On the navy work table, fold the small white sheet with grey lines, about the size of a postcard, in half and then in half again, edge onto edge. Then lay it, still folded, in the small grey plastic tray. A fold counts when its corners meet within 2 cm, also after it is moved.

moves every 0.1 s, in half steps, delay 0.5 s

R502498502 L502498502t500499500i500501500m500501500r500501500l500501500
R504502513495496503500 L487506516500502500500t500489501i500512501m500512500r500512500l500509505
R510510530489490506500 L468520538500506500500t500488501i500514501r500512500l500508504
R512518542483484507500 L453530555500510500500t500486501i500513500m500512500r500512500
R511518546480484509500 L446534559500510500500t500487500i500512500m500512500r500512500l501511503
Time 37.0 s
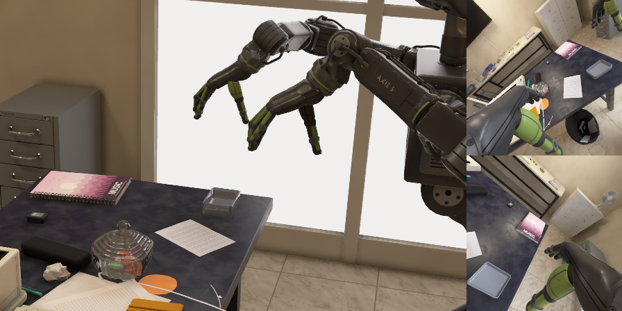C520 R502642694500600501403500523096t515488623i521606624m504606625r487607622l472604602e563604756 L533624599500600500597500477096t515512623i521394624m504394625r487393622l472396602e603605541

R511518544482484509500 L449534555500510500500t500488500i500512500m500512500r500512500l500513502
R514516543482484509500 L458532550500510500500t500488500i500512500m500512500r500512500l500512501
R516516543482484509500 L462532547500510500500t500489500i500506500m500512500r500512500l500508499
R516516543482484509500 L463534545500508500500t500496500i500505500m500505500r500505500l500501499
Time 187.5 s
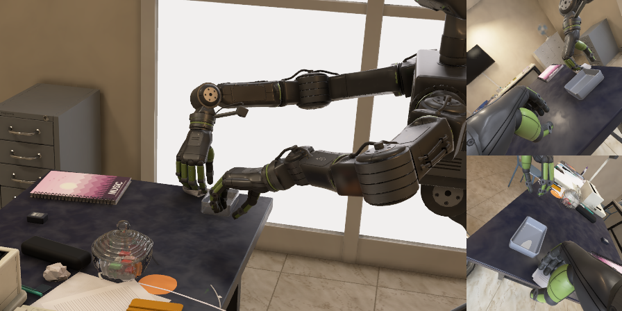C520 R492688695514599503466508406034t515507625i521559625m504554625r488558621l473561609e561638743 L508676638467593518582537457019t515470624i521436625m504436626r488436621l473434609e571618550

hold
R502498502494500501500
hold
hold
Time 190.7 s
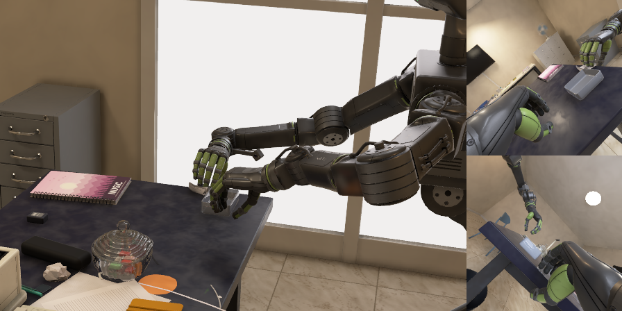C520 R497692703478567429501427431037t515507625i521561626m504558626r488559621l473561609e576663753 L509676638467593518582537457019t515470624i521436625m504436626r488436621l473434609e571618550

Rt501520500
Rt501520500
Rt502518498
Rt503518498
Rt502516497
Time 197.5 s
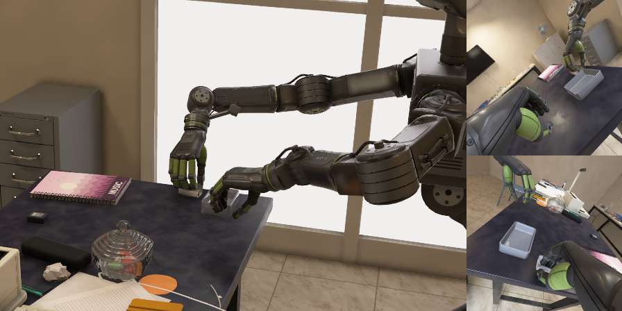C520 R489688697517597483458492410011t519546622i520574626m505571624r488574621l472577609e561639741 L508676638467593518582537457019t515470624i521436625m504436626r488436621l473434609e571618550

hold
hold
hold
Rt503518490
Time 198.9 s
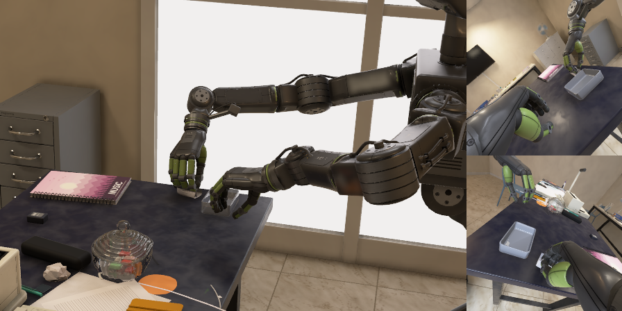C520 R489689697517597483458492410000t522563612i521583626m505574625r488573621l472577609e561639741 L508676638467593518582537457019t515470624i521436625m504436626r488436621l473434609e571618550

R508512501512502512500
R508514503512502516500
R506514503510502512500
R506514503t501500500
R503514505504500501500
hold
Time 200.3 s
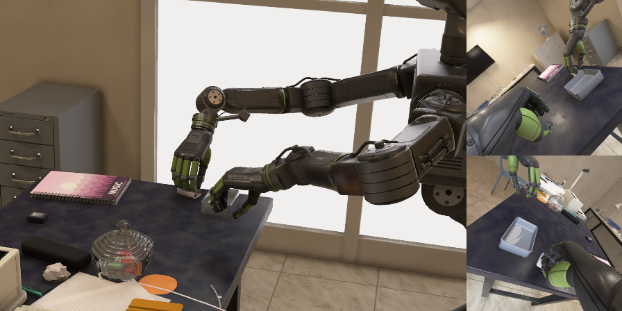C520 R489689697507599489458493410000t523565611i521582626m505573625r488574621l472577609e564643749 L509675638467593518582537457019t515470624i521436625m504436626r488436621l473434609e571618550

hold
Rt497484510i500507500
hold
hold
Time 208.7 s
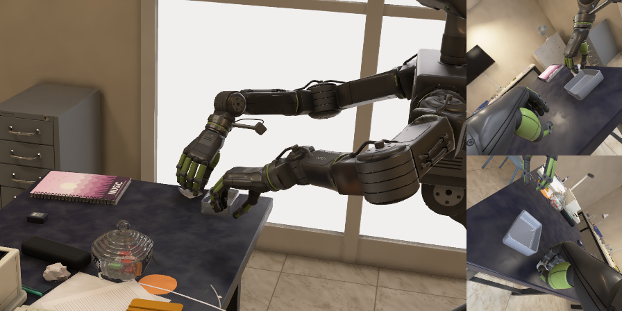C520 R490689696476597502457491410000t521553619i521576625m503561627r488574621l472577609e571649760 L509675638467593518582538457019t515470624i521436625m504436626r488436621l473434609e571618550

Ri502489499
Ri502489498m500506499r500507500l500505500
Ri502489498
Rm500506499
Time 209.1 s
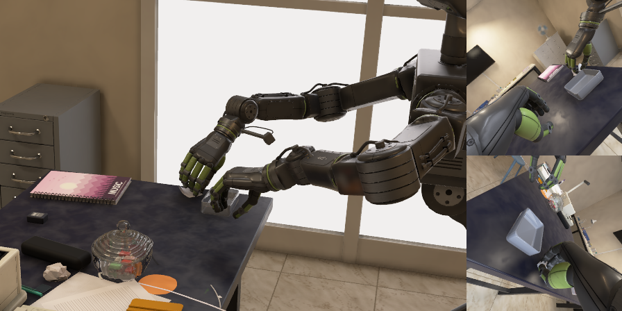C520 R490689696467594503458488410000t522555618i521575625m504560627r488574621l472577609e574651762 L509675637467593518582538457019t515470624i521436625m504436626r488436621l473434609e571618550

Ri500490498m500506499
Rm500507499
Ri498492498m500507499
Ri498493499m500508500
R505518507m500508500
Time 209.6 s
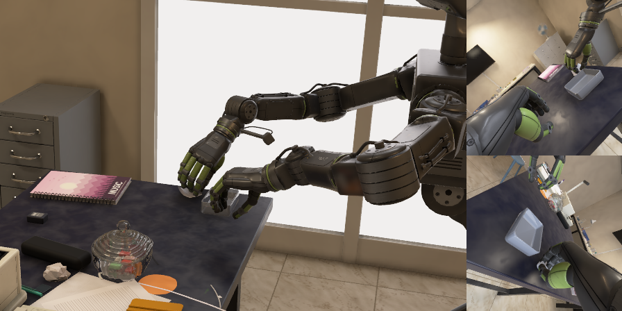C520 R490689695466594502458487410000t522555618i522573625m504567626r488581621l472582609e574651762 L509676637467593518582537457019t515470624i521436625m504436626r488436621l473434609e571618550

Ri499495500
Ri501496501
Ri502497501
Ri504498501
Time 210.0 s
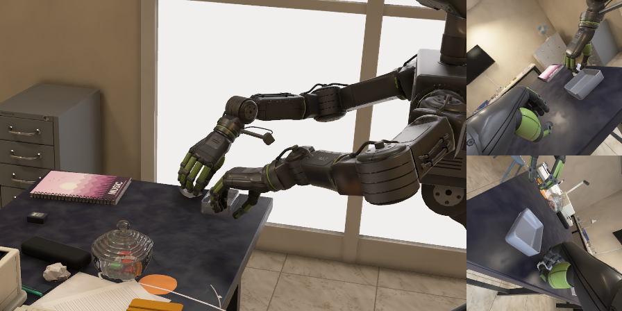C520 R490689695467594502458487410004t521555618i520573625m504575625r488581621l472582609e574651762 L509675638467593518582538457019t515470624i521436625m504436626r488436621l473434609e571618550

hold
Ri504499500m500495500r500492500l500495500
Ri503499499
Ri502501499l500495500
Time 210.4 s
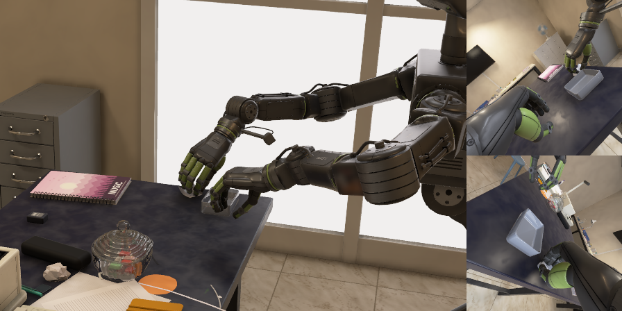C520 R490689695467594502458487410006t521555618i520573626m504580625r488581621l472582609e574651762 L509675638467593518582538457019t515470624i521436625m504436626r488436621l473434609e571618550

Ri500501499l500497500
Ri499500499
Ri497499500
Ri497497501
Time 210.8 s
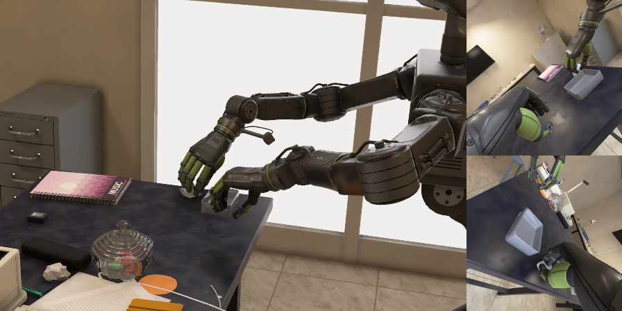C520 R490689696466594503457487410004t522556617i523574625m504576625r488574621l472578609e574651763 L509675638467593518582538457019t515470624i521436625m504436626r488436621l473434609e571618550

Ri498494501
Ri500494501
Ri503494501
hold
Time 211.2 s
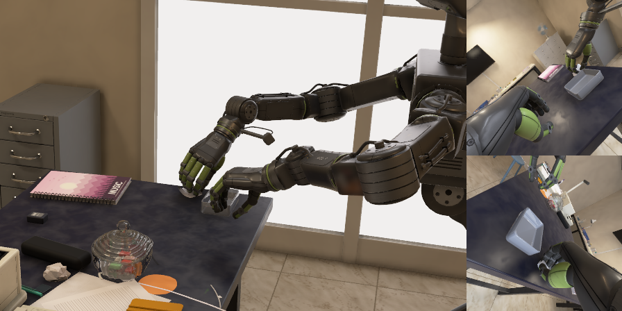C520 R490689696467594503458488410004t521556617i521575624m504575625r488573621l472576609e574651763 L509675638467593518582538457019t515470624i521436625m504436626r488436621l473434609e571618550

Ri504495500
hold
Ri504496499
R505520505503500494500i503497499
R503520507496498485500i502498499
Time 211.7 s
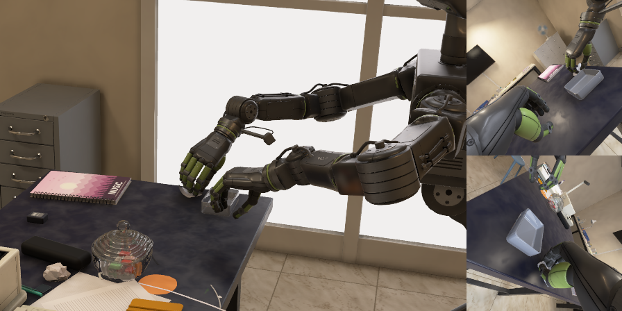C520 R490689695467594502458487410004t522556617i520573626m504575625r488573621l472576609e574651762 L509675638467593518582538457019t515470624i521436625m504436626r488436621l473434609e571618550

R500520510488496474500i500498499
R498520510481494467500i498498499
R496520510479494466500i497496500
R495518509479492466500i497495500
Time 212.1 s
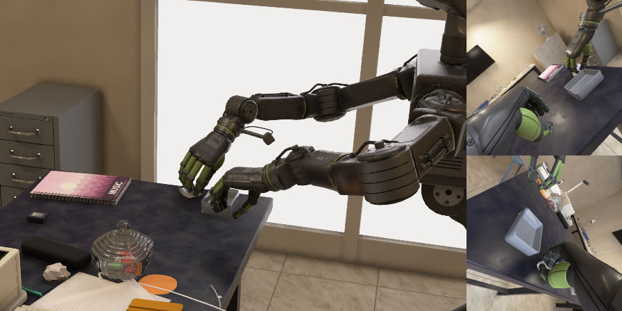C520 R490689696467594502457487410004t522556617i523574625m504575625r488573621l472576609e574651762 L509675638467593518582537457019t515470624i521436625m504436626r488436621l473434609e571618550

R495518509481492469500i499497501
R497518508484494475500i501500500
R501520506488498486500
R503520505491498493500i501501500
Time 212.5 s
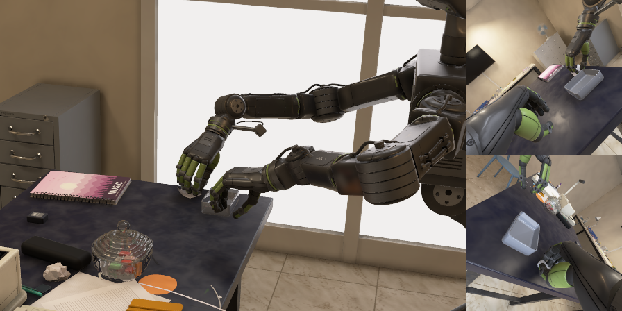C520 R489690696486598487458482411003t522557617i521575625m504575625r488573621l472576609e571651758 L509675638467593518582538457019t515470624i521436625m504436626r488436621l473434609e571618550

R503518505493498495500
hold
R504518503501500496500
hold
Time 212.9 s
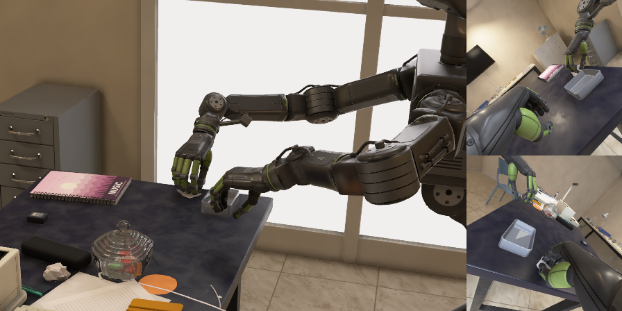C520 R488690697501596472458475412002t523557617i521574625m504575624r488573621l472576609e567649751 L509675638467593518582538457019t515470624i521436625m504436626r488436621l473434609e571618550

hold
hold
hold
Ri500502500
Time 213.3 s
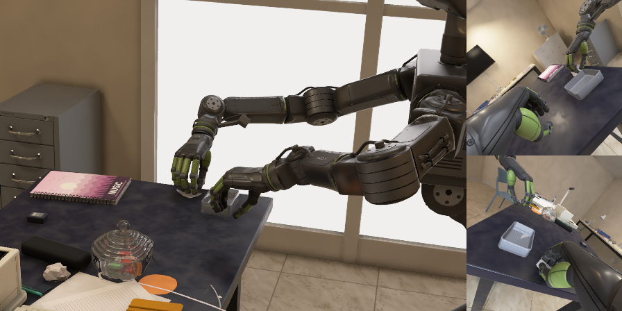C520 R488690697502595469459472413002t523557616i521574625m504575624r488573621l472576609e567650750 L509675638467593518582538457019t515470624i521436625m504436626r488436621l473434609e571618550

Ri500511500
hold
R504516501
hold
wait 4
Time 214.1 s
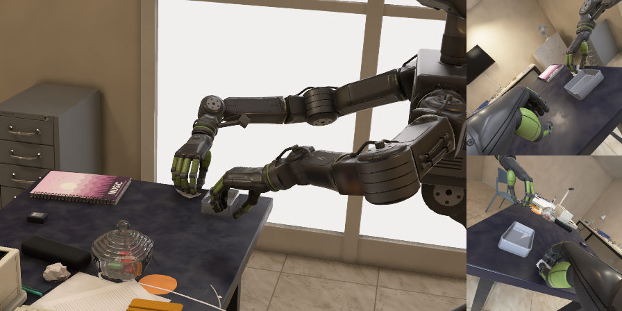C520 R488690697502595469459472413007t523557616i521584625m504575624r488573621l472576609e567650750 L509675638467593518582538457019t515470624i521436625m504436626r488436621l473434609e571618550

hold
R504518503502500498500
R506522503500502502500
R506524501499502506500
R508524501499502508500
R506524501498504510500
R506526501497504508500
R506524503499502506500
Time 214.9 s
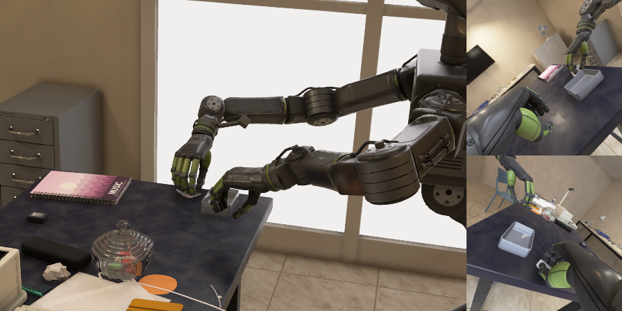C520 R488691697500595468459471414008t523557616i521585625m504575624r488573621l472576609e568651751 L509675638467593518582538457019t515470624i521436625m504436626r488436621l473434609e571618550

hold
R504522501
R504522501
hold
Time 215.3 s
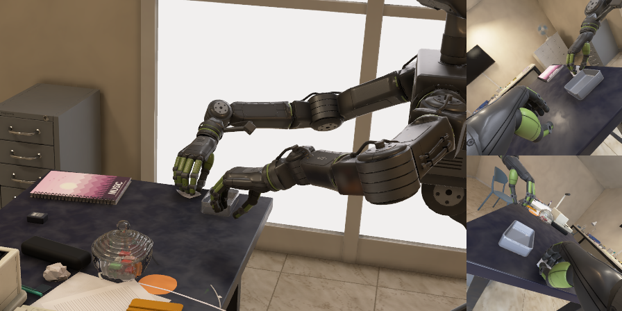C520 R488691696490593464460464416007t522559616i521585625m504576624r488573621l472576609e572656754 L509675638467593518582538457019t515470624i521436625m504436626r488436621l473434609e571618550

hold
Ri500494500m500494502r500492500l500492500
hold
Rm500494502
Rm500493501
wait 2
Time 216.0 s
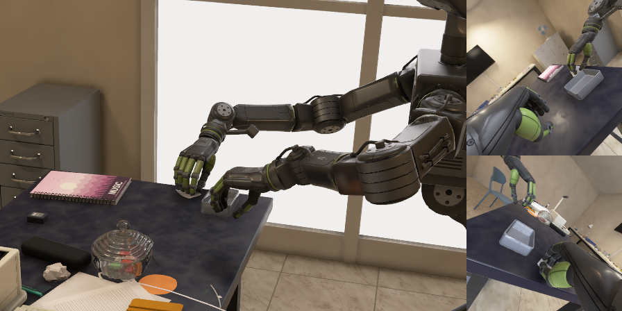C520 R488692697488592464461462416006t522559615i521585625m504576624r488573621l472575609e573657755 L509675638467593518582538457019t515470624i521436625m504436626r488436621l473434609e571618550

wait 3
R504526503
R502526502
R498526500
R494524497
R489524494
R485524492
